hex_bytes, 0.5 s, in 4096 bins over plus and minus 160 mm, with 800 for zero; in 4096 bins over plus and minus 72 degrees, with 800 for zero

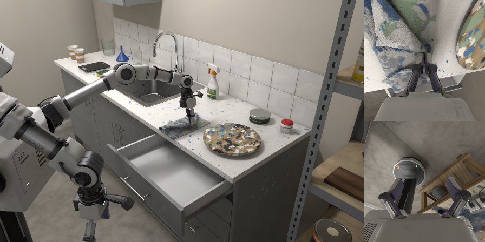R -230 668 580, -1 100 0, -9 0 -100, 96. L 49 776 1401, 17 97 -19, 64 -26 -72, 3. Camera 1727, 0 48 88, 100 1 0

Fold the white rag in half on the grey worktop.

8017FE8008008007FF0008037E489F8017FA80DCBE
